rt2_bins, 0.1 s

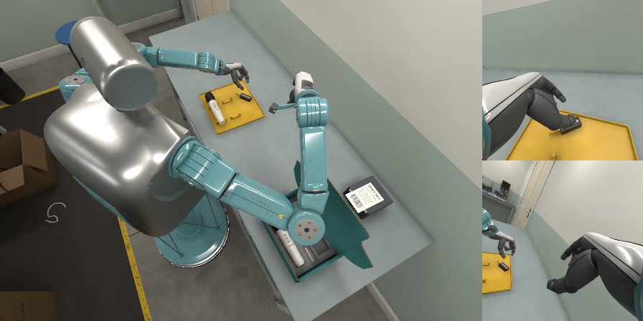R 451 -310 352, 32 36 -88, 88 24 42, 34, tips 15 13 124, 15 81 125, 6 44 74. L 615 -15 103, 5 -55 -84, -100 -8 0, 21, tips 15 -22 124, 15 -72 126, 6 -44 74. Base. Camera -95 -495 939, 38 28 -88, 55 -83 -3

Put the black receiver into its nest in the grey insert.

0 128 128 128 128 128 128 163 128 128 128 128 128 128 128 128 128 128 128 126 128 128 128 198 128 129 128 128 127 128 128 128 128 128 128 128
